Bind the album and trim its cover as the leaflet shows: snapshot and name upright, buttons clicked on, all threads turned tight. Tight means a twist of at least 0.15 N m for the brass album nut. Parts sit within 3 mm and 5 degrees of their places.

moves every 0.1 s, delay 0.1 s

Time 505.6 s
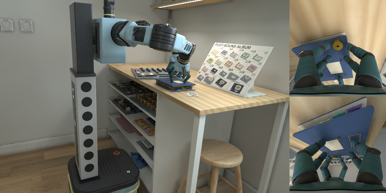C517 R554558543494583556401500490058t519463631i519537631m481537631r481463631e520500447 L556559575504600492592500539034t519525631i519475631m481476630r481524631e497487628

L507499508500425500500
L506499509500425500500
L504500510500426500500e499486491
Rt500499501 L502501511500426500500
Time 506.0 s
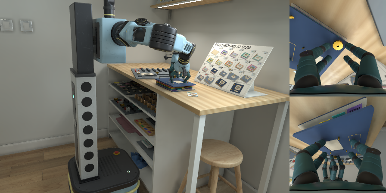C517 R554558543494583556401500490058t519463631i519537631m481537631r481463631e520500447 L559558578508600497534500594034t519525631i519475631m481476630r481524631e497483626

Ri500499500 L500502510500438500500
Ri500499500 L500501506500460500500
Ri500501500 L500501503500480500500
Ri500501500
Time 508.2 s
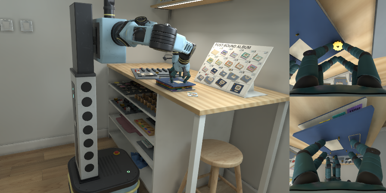C517 R554557543494583555401500489058t519463631i519537632m481537631r481463631e520500447 L559559578509600498526500597018t519517630i519483630m481494626r481506626e497483625

L492499493500574500500t500490497i500516494m500503499r500497499
L490499495500574500500t500491498i500514495m500501500r500498500
Rt500499500i500501500 L489499497500574500500t499492498i500513495m500500501r500499500
L489499499499574500500t499493498i500512496m500499500r500501500
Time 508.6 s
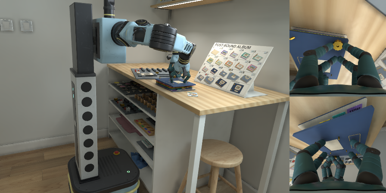C517 R554557543494583556401500489058t519463631i519537632m481537631r481463631e520500447 L557559576504600493588500547019t519518631i519482631m481493627r481506627e497487627

L489499501499574500500t500494498i500509497m500497501r500503501
L489499503499575500500t500496499i500507498m500495502r500505502
L490500505500575500500t500497499i500506498m500494502r500506502
L491500507500575500500
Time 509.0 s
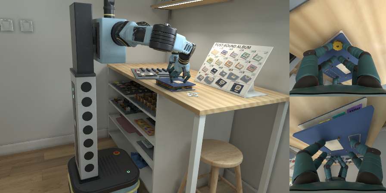C517 R554558543494583556401500490058t518463631i519537631m481537631r481463631e520500447 L553559575496600492591500458020t519518631i519482631m481489629r481510629e497491629

L492500509500574500500i500506498
L494499510500574500500t500496499i500508498m500501500r500499500
L496499511500574500500t500494499i500510497m500504499r500496499
L498499511500574500500t500493498i500511496m500505498r500495498
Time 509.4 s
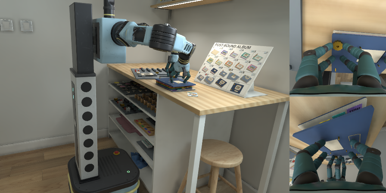C517 R554558543494583556401500490058t518463631i519537631m481537631r481463631e520500447 L550559578492600497541500409020t518518631i519482631m481486630r481513630e497492629

L500499511500574500500m500503499r500497499e500499499
L503499511500575500500t500495498i500508497m500499500r500501500e500499499
L505499510500575500500t500496499i500506498m500496501r500504501e501499498
L507499508500575500500t500497499i500504499m500495502r500505502e500499499
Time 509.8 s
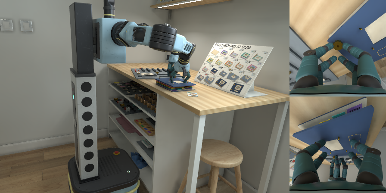C517 R554558543494583556401500490058t518463631i519537631m481537631r481463631e520500447 L550559581492600504461501408020t519518631i519482631m481490628r481509628e497493629

L508499507500574500500
L509499505500574500500t500495498i500506498m500499500r500501500
L509500503500574500500i500507498m500501499r500499499
Ri500501501 L510500501500574500500m500502499r500498499
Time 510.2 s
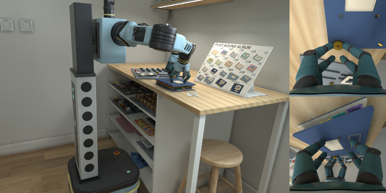C517 R554558543494583556401500490058t518463631i519537631m481537631r481463631e520500447 L553559584497600508406500466021t519519631i519482631m481486630r481513630e497492629

Rt501500500 L508499500500562500500t500493498i500510497m500504499r500496499
L505499499500540500500t500492498i500512496m500506498r500494498
L502499500500520500500t500492497i500513495
Lt500493498i500512496m500502499r500498499
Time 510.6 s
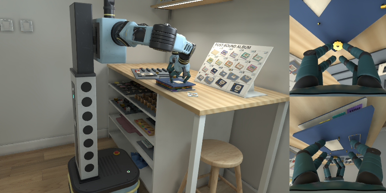C517 R554558543494583556401500490058t519463631i519537631m481537631r481463631e520500447 L556559584503600508406500534020t519518631i519482631m481490629r481510629e497493629

Lt500494499i500509497m500498501r500502501
Lt500495498i500508497m500496501r500504501
Lt500496499i500507498m500496502r500505502
Rt500499500 L498499501500488500500t500498499i500503499m500499500r500501500
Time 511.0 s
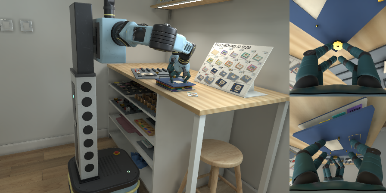C517 R554558544494583556401500489058t519463631i519537631m481537631r481463631e520500447 L556559584504600508409500541020t519518631i519482631m481490628r481509628e497493629

L495498501500466500500t500500501i500501500m500502499r500497499
L491498501500446500500t500502500i500498500m500501499r500499499
L489498500500434500500t500504500i500496500m500498500r500502500
L489499498500429500500t500506499i500493499m500491501r500510501
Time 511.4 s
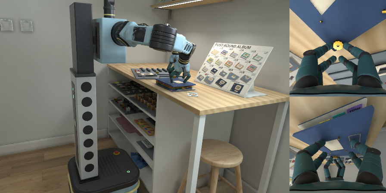C517 R554558543494583556401500490058t519463631i519537631m481537631r481463631e520500447 L555558584501600509400500504024t519521632i519480631m481490628r481510628e497493629

L489499497500428500500t500504500i500495500m500489502r500511502
L490500495500427500500i500497500m500490502r500510502
L491500493500427500500m500493502r500507502
L493500491500426500500e500496498
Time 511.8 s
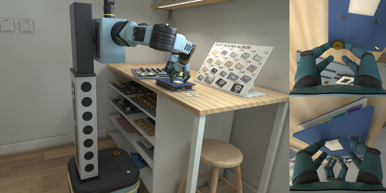C517 R554558543494583556401500490058t519463631i519537631m481537631r481463631e520500447 L552558583495600506427500431033t519525631i519475631m481479630r481520630e497493629

L495500490500426500500r500503501
L498500490500426500500
L500499490500427500500m500499500
L502499490500427500500
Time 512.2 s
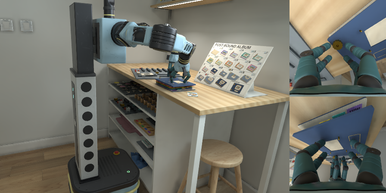C517 R554558543494583556401500490058t519463631i519537631m481537631r481463631e520500447 L550558580492600500500500400033t519525631i519475631m481476631r481524631e497491629

Rt501500501 L503499491500427500500
L505500492500426500500
L507500493500426500500
L509500495499426500500
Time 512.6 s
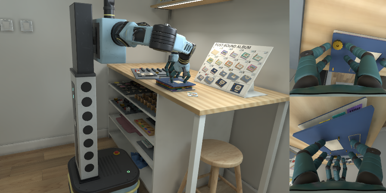C517 R554557543494583556401500490058t519463631i519537631m481537631r481463631e520500447 L551558577494600495565500424033t519525631i519475631m481476631r481524631e497491629

L509500497499426500500
L510500499500427500500
Rt500499500 L510500501500427500500
L510500503500427500500
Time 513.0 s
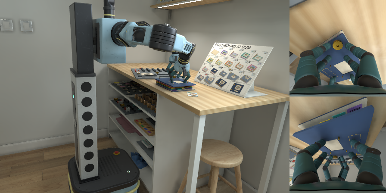C517 R554557543494583556401500490058t519463632i519537631m481537631r481463631e520500447 L555558575501600492600500506033t519525631i519475631m481476631r481524631e497488628

L509499505500426500500
L507499507500426500500e499486494
L506499508500426500500
Rt500499499 L504500510500427500500
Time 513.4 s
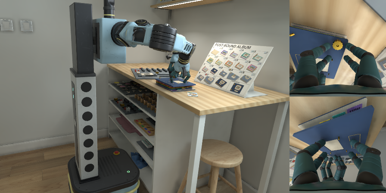C517 R554557543494583556401500490058t519463631i519537631m481537631r481463631e520500447 L558558577507600495564500577033t519525631i519475631m481476631r481524631e497484626

L503501511500427499500
L501502510500439500500
L500501507500460499500
L499500503500480500500
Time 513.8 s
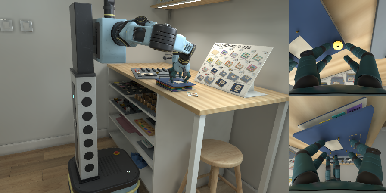C517 R554558543494583555401499490058t518463630i519537631m481537631r481463631e520500447 L559559580509600500501500600033t519525631i519475631m481476631r481524631e497482625

Rt501500501 L499500501
hold
hold
hold
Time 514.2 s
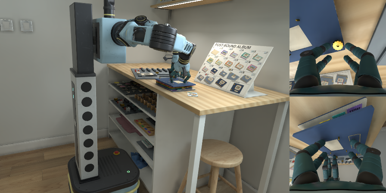C517 R554557543494583556401500490058t519463631i519537631m481537631r481463631e520500447 L559559580509600502484500599033t519525631i519475631m481476631r481524631e497481624

Lt500494500i500505500m500505500r500495500
hold
Lt500494500i500505500m500505500r500495500
Lt500498500i500502500m500501500
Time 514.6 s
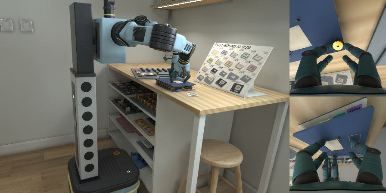C517 R554557543494583556401500490058t519463631i519537631m481537631r481463631e520500447 L559559580509600502484500599024t519520631i519480631m481480631r481520631e497481624

Lt500494498i500509497m500509497r500491497
Lt500489496i500516494m500515494r500484494
Rt499500500 L499500498500512500500t500489496i500516494m500515495r500485494
L499499495500534500500t500489496
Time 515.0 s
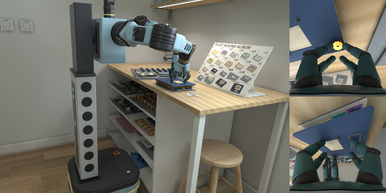C517 R554557543494583556401500490058t519463631i519537631m481537631r481463631e520500447 L559559580509600502485500599019t519518631i519482630m481490628r481509628e497481624

L498499492500554500500i500514495m500503499r500497499
L497499491500566500500t500492497i500511496m500500501r500500501
Rt501500500i500501500 L495499491499571500500t500493498i500510497m500498501r500502501
L493499492499573500500t500494498i500508497m500497501r500502501
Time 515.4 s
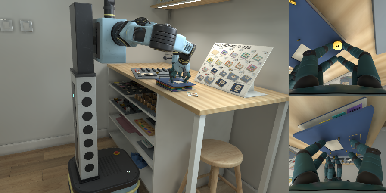C517 R554558543494583556401499490058t518463631i519537631m481537631r481463631e520500447 L559559577508600496549500587019t519518631i519482631m481492628r481507628e497484626

L491499493500573500500t500495499i500507498m500497501r500503501
L490500495500573500500i500506498m500496501r500504501
L489499497500574500500r500503501
Ri500501501 L489500499499574500500t500495499m500498501
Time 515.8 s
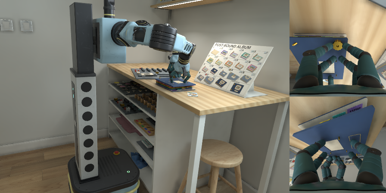C517 R554558544494583556401500490058t518463631i519537631m481537631r481463631e520500447 L556559575503600492594500535020t519518631i519481631m481489628r481510628e497487628

L488499501499574500500
L488500503499574500500
L489499505500574500500t500496499i500506499r500501501
L491500507500574500500i500505499m500498501r500502501
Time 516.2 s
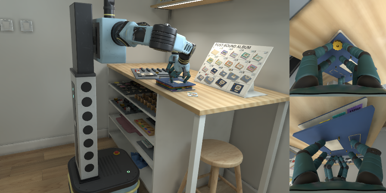C517 R554558544494583556401500490058t518463631i519537631m481537631r481463631e520500447 L553559575496600492589500455020t519518631i519481631m481488629r481511629e497491629

L493500509500574500500t499497499i500504499r500503501
L494500510500573500500i500503499m500497501r500503501
Rt501500500 L496500511500573500500t500498499e500500499
Ri500500501 L498500511499574500500i500502499m500497500r500502500
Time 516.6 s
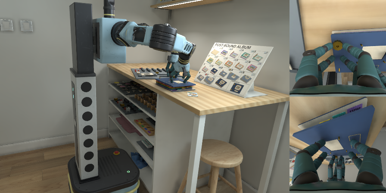C517 R554558544494583556401500489058t518463631i519537631m481537631r481463631e520500447 L550559579492600499519500402021t518518631i519481631m481485630r481514630e497493629

L501500511500574500500i500503499m500499500
L503500511500574500500t500495498i500506498m500503499r500498499
L505499510500574500500t500492498i500511497m500507498r500493498
L506499509500574500500t500490497i500513496m500510497r500490497
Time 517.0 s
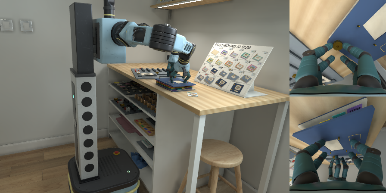C517 R554558544494583556401500489058t519463631i519537631m481537631r481463631e520500447 L551559582493600505450500414021t519518631i519481631m481485630r481514630e497493629

L508499507500573500500i500513496m500508497r500492497
L509500505500573500500t500492498i500511497m500503499r500497499
L510500503500573500500t500494498i500508498m500497501r500503501
L510500501500574500500t499495499i500505499m500495502r500505502
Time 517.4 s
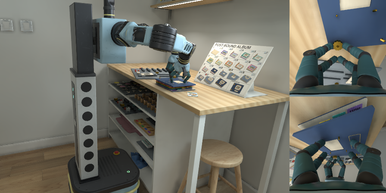C517 R554558544494583556401500489058t519463631i519537631m481537631r481463631e520500447 L554559584498600508403500477020t519518631i519482631m481492628r481507628e497493629

L509500500500562500500t499496499i500504499m500494502r500506502
L506500500500540500500t500497499i500503499m500495502r500505502
Rt500501501i500500502 Li500503499m500496501r500504501
Lt500497499i500502499m500497501r500503501
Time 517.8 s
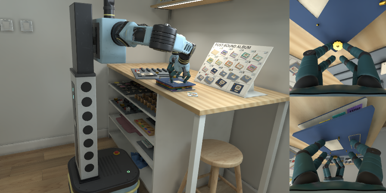C517 R554557544494583556401500489058t519463631i519537631m481537631r481463631e520500447 L556559584503600508408500540021t519519631i519481631m481486630r481513630e497494629

hold
Ri500501501 Lt499496499i500504499m500500499r500499500
Lt500495498i500506498m500502499r500498499
Ri500501500 L498499501500487500500t500497499i500503499m500501499r500499499
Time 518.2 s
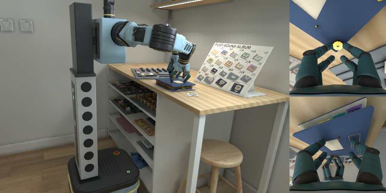C517 R554557543494583556401500490058t518463632i519537632m481537631r481463631e520500447 L557559584504600508409500542021t519519631i519481631m481485630r481514630e497494629

Rt501501499 L494498502500465500500t501500500i500499500m500499501r500501500
L491498501500445500500t500502500i500497500m500497501r500504501
L489498500500433500500t500504500i500495500m500494501r500506501
L489499498501428500500t500506500i500494500m500492501r500509501e500495497
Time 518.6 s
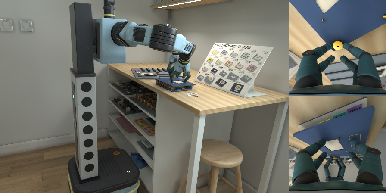C517 R554557544494583555401500489058t519463631i519538631m481537631r481463631e520500447 L554559584500600509400500495026t519521631i519479631m481483630r481516630e497494629

L489499496500426500500i500497500
L490499494500425500500t500502500m500495500r500505500
L491500493500425500500r500503500
L493500491500425500500
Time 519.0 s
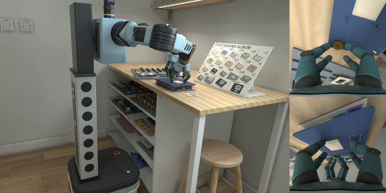C517 R554557544494583556401500489058t519463631i519537631m481537631r481463631e520500447 L551558582494600506436500423033t519525631i519476631m481476631r481523631e497492629

L495500490500425500500m500499500
Rt500500501i500499500 L497500490500425500500
L499500489500426501500
L502500490500426501500
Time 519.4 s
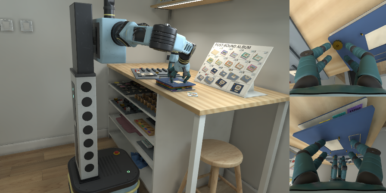C517 R554558543494583556401500490058t519463631i519537631m481537631r481463631e520500447 L550559579492600499513500401033t519525631i519476631m481476631r481524631e497492629

L504499490500425500500
L506499492500425500500
L507500494500425500500
L509500495500425500500e499491498
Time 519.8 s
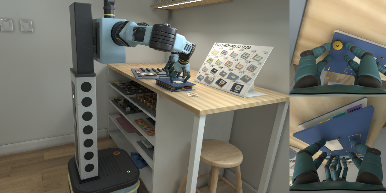C517 R554558543494583556401500490058t519463631i519537631m481537631r481463631e520500447 L552559576495600493582500443033t519525631i519476631m481476631r481524631e497491629

Ri500500501 L510500497500425500500
L510500499500425500500
Rt500500499 L510499502500425500500
L509500504500426500500
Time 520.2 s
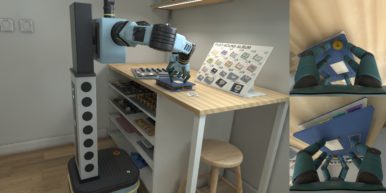C517 R554557543494583556401500490058t518463631i519537631m481537631r481463631e520500447 L555559575501600492599500511033t519525631i519476631m481476631r481524631e497489628

L509499506500426500500
L507500508500425500500
L505499509500425500500
L503500510500425500500
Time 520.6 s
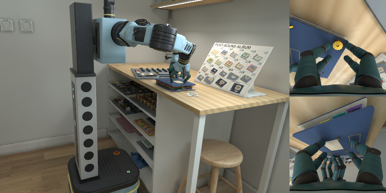C517 R554558543494583556401499490058t518463630i519537631m481537631r481463631e520500447 L558559577507600496550500586033t519525631i519476631m481476631r481524631e497485627

Rt500500501 L501501511500425500500
L500502510500438500500
L500501507500460500500
L500500504500480499500
